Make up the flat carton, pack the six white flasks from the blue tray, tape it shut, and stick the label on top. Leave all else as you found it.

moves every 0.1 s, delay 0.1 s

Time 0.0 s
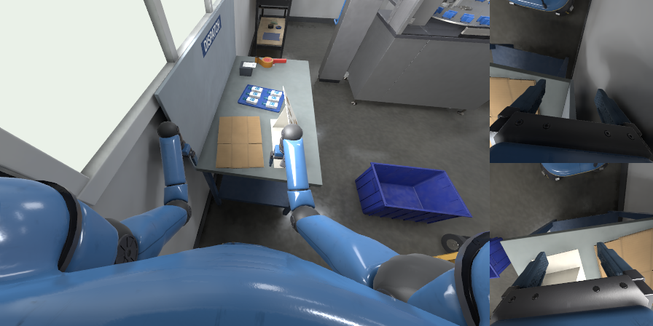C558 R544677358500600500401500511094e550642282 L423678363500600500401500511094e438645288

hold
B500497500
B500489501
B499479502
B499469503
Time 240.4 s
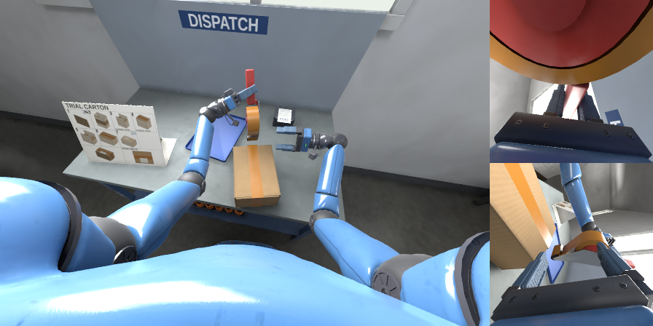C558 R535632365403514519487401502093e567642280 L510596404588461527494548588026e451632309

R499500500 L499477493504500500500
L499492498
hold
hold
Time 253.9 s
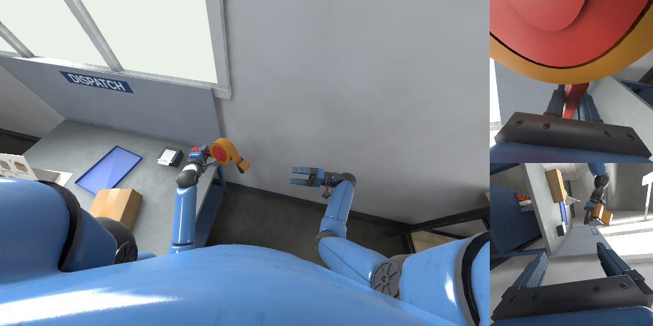C558 R553671340403514519486401503093e568649262 L449664370506544589512588455026e446653239

L465544473475474492500
L466544472475473492500
L469544470474473492500
L472543469474474492500
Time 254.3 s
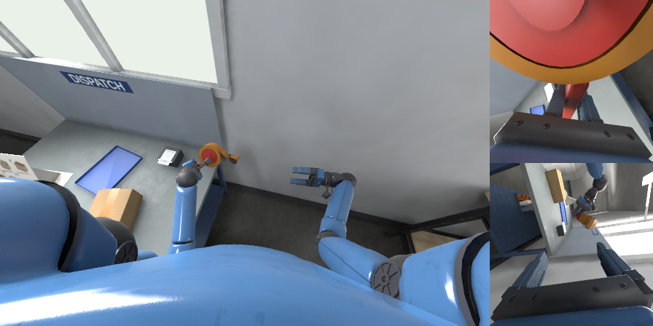C558 R553671341403514519486401503093e568649263 L433683358482574565543565438026e446653242

L474543470475474491500
L475543471475473491500
L476543471475474492500
L476543472476474492500
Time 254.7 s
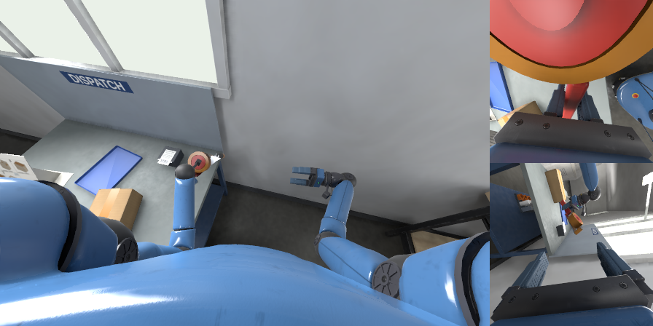C558 R553671340403514519486401503093e568649262 L421703345474594521575534443026e446653253

L475541473477474493500
L474537472478474493500
L476532469480475494500
L478527468482477495500
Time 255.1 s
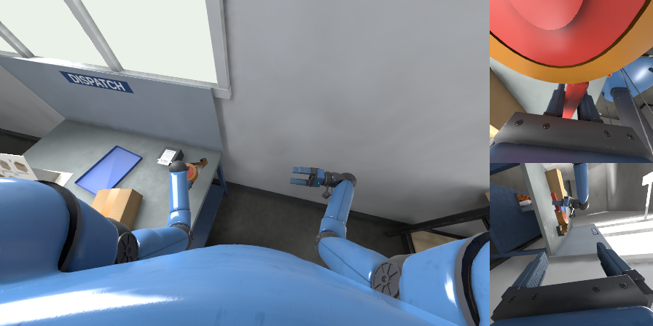C558 R553671340403514519486401503093e568649262 L409722332484596475595508471026e440651271

L486526477488484497500
L495527491496494499500
L500523499
L501516502503501500536
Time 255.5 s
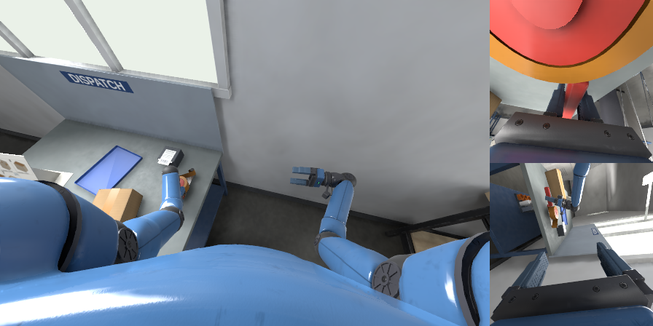C558 R553671340403514519486401503093e569649262 L403735322498588453600500494026e432646284

L501509500
hold
hold
hold
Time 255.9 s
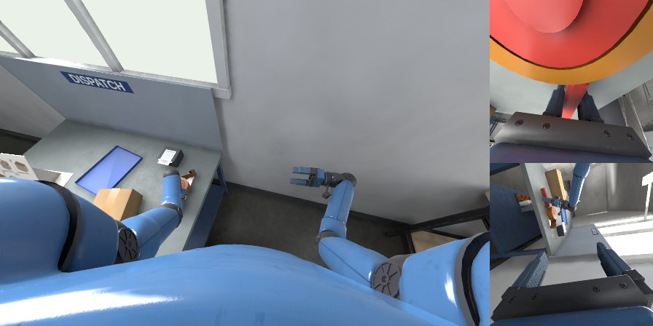C558 R553671341403514519486401503093e568649263 L403740323498590456600500494035e431645286

hold
hold
L500484500
L500463500500500500468
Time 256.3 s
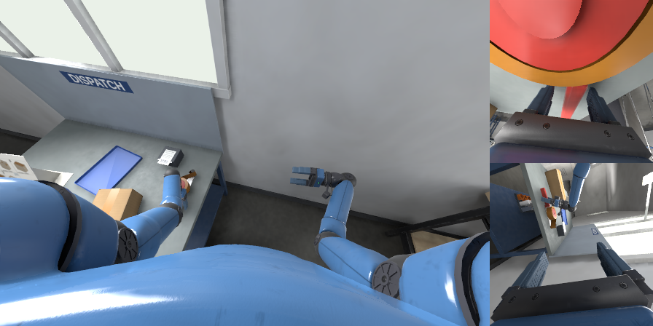C558 R553671340403514519486401503093e568649262 L403740322497590456600500493062e431645286

L493456509507507501500
L481462523517518504500
L474467531523525506500
L472470532525526508500
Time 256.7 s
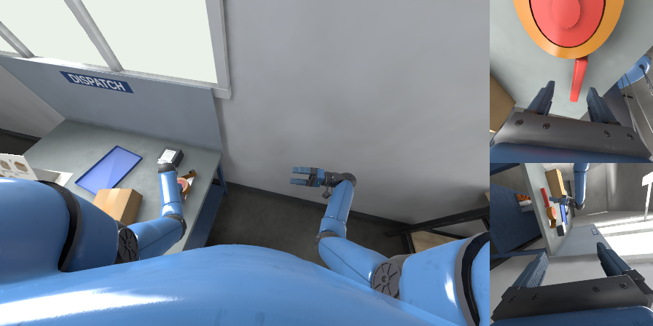C558 R553671341403514519486401503093e568649263 L399723328490594468598504481062e436649275

L472474532525526510500
L474477532526526511500
L476478531526525511500
L478478531527525511500
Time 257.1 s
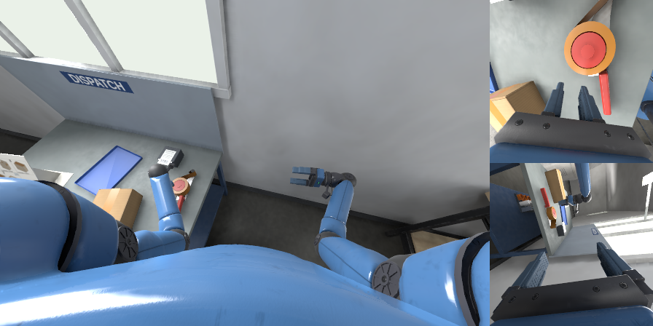C558 R553671341403514519486401503093e568649263 L387712342473595513582530451030e440652264

L480477532527525510500
L480475532527525510500
L480473531526524511500
L480472528525522511500
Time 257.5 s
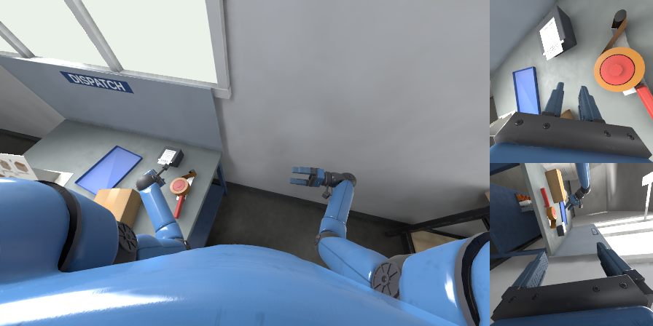C558 R553671341403514519486401503093e568649263 L377700358475574563551565444030e440653258

L480471527524521511500
L481472528523521512500
L483473529523520512500
L484471528524518513500
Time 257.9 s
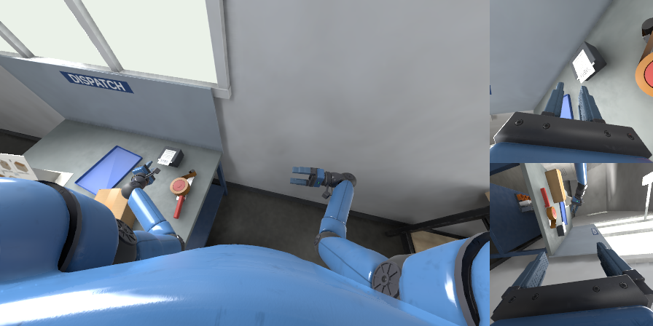C558 R553671341403514519486401503093e568649263 L370690369488547587524587457030e434652262

L484470527525516514500
L489478517518510511500
L495490506
hold
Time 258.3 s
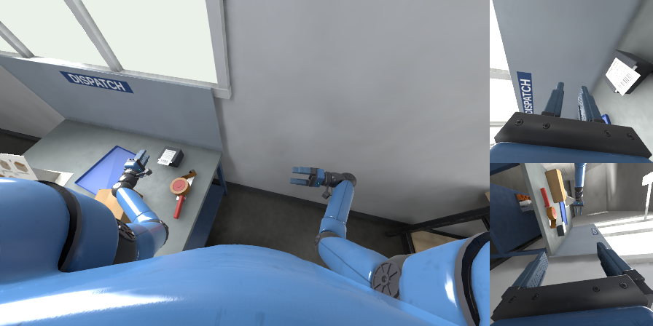C558 R553671340403514519486401503093e568649262 L364679379503515599500599485030e421647272

hold
hold
hold
hold
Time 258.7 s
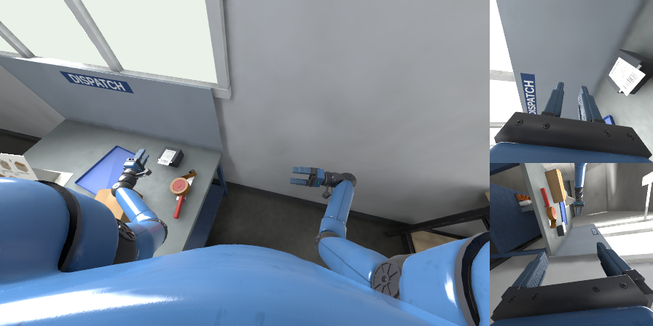C558 R553671341403514519486401503093e568649263 L364678380503515599499599485030e420647272

R500500501
hold
hold
hold
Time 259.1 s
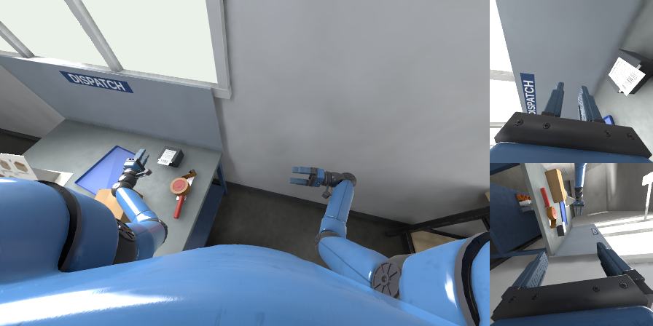C558 R553671341403514519486401503093e568649263 L364678379503515599499599485030e421647272

R500501499 L500500499
R500504500e500504500 L500504500e500504500
R500510500e500511500 L500510500e500511500
R500515500e500517500 L500516500e500517500
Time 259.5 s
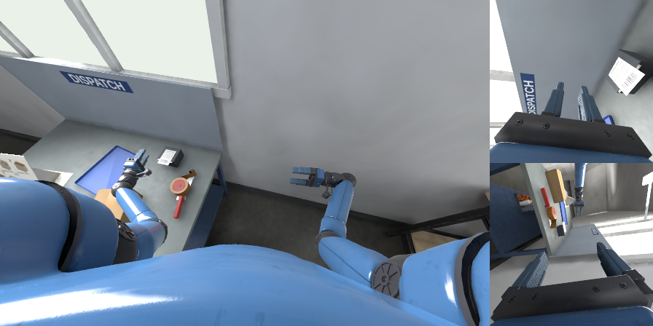C558 R553671341403514519486401503093e568649263 L364678379503515599499599485030e420647272

R500520500e500520500 L500520500e500520500
R500525500e500520501 L500524500e499520501
R500526500e501520501 L500525500e498519501
R500522500e500520501 L500522500e499519501
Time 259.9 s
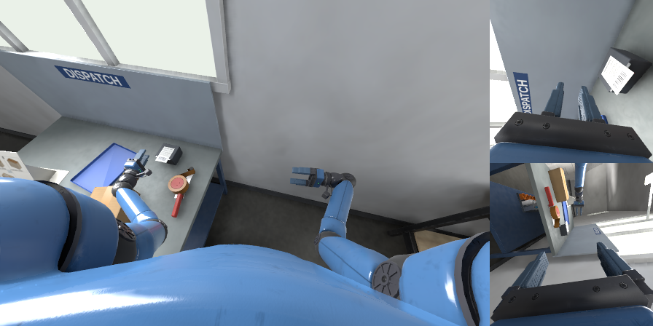C558 R553672341403514519486401503093e568649263 L364679379503515599499599485030e420647272

R500520500e500520500 L500520500e500520500
R500518500e500520500 L500519500e501520500
R500518500e500520500 L500519499e500520500
R500520499e500520500 L500520499e500520500
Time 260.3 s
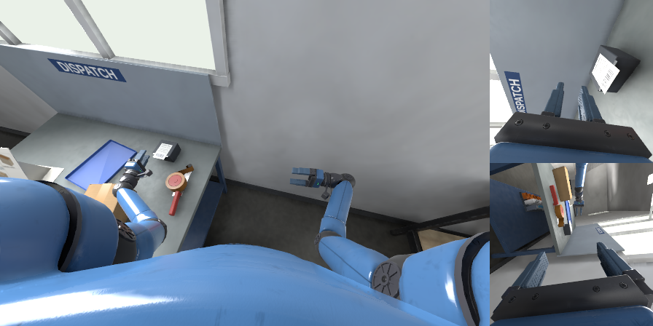C558 R553673341403514519486401503093e568649263 L364680380503515599499599485030e420647273

R500519499e500520499 L500519500e500520500
R500519500e500520500 L500519500e500520500
R500519500e500520500 L500519500e500520500
R500519500e500520500 L500519500e500520500
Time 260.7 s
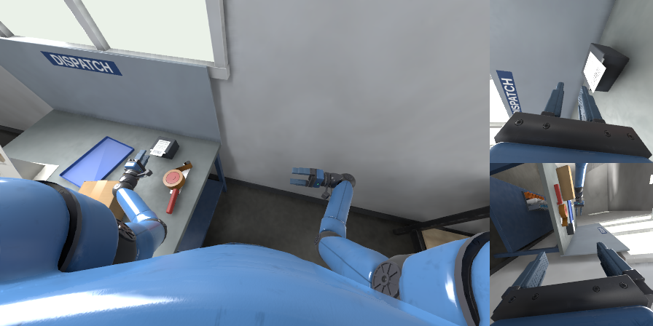C558 R553673341403514519486401503093e568649263 L364680379503515599499599485030e420647272

R500520500e500520500 L500519500e500520500
R500520500e500520500 L500519500e500520500
R500519500e500520500 L500519500e500520500
R500519500e500520500 L500520500e500520500
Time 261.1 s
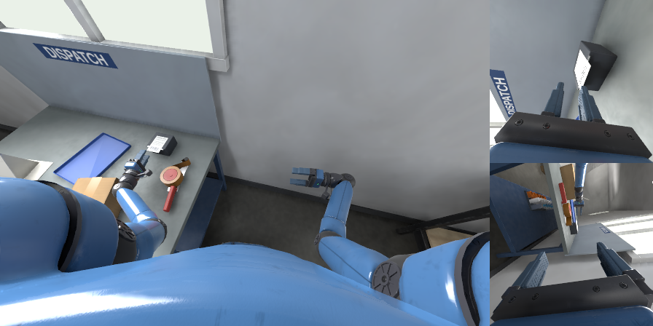C558 R553673341403514519486401503093e568650263 L364680379503515599499599485030e420648272

R500517500e500520499 L500518500e501521499
R500513500e499520499 L500513500e502521498
R500507499e499512499 L500506499e502513499
hold
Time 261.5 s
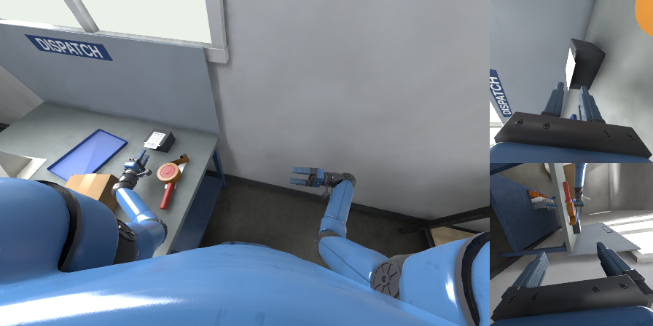C558 R553671341403514519486401503093e568649263 L364679379503515599499599485030e421647272

L500499500501500500500
R500500500
hold
hold
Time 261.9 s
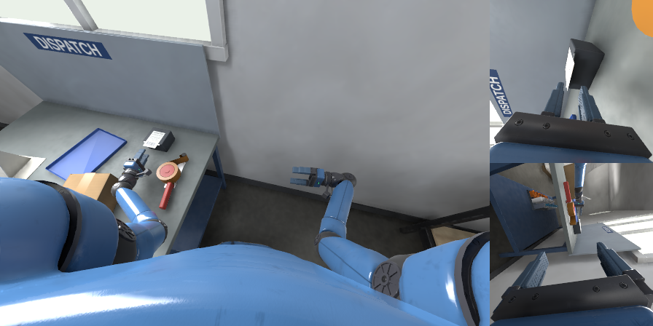C558 R553671341403514519486401503093e568649263 L364678380503514599499599486030e421647272

L502501512
L504501524
L505501524
L505501519
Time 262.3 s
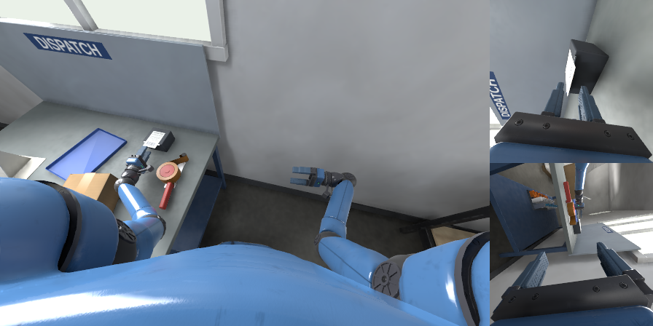C558 R553671341403514519486401503093e568649263 L365678387504514599499599486030e418645277

L504500516
L503499514500500500470
L502500508
L501499503
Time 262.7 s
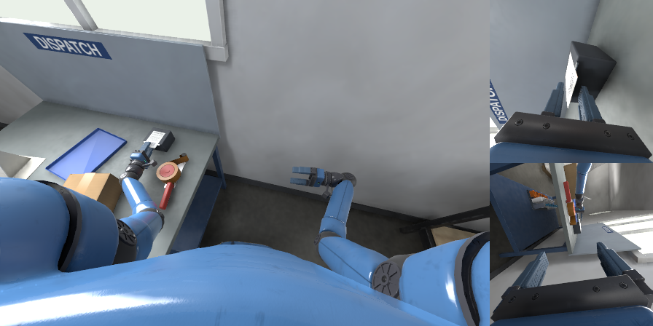C558 R553671341403514519486401503093e568649263 L366678393504514599499599486030e417643280

hold
hold
hold
L500503498
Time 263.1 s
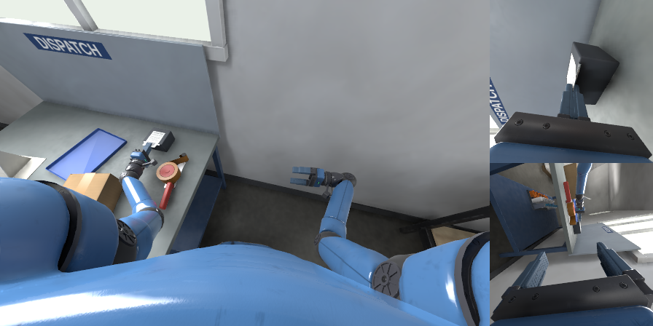C558 R553671341403514519486401503093e568649263 L366678394504513599498599487000e417643281

L498502493
L496501485
L494498476
L493494470
